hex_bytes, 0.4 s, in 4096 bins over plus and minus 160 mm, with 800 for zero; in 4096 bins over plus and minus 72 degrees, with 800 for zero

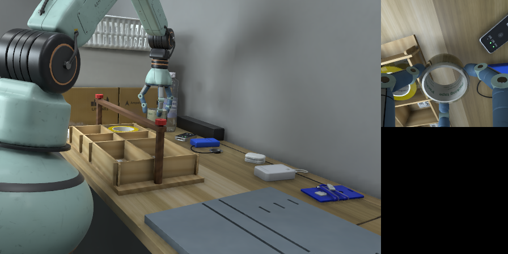R -107 204 1266, -2 100 -2, 97 1 -24, 70, tips 0 -43 147, 37 22 148, -38 21 147. Base. Camera 325, 1 20 98, 100 -6 0

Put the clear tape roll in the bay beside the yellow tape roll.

4198C46308127C982F9B4800800800800800800800800800800800800
